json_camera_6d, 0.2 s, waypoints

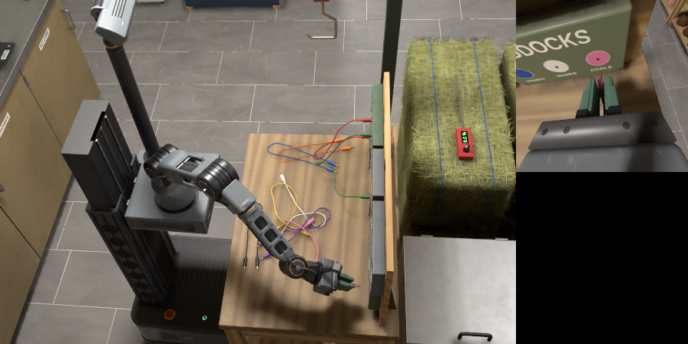R 273 341 1866, 90 34 28, -12 80 -59, 12. Base. Camera 1812, -10 -60 -79
{"arm": {"position": [0.273, 0.341, 1.866], "rotation": [0.422, -0.495, -0.759, -0.121, 0.799, -0.589], "gripper": 0.012}, "base": [0.000, 0.000, 0.000]}

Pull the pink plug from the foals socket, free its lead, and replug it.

{"arm": {"position": [0.269, 0.340, 1.867], "rotation": [0.421, -0.490, -0.764, -0.126, 0.802, -0.584], "gripper": 0.000}, "base": [0.000, 0.000, 0.001]}
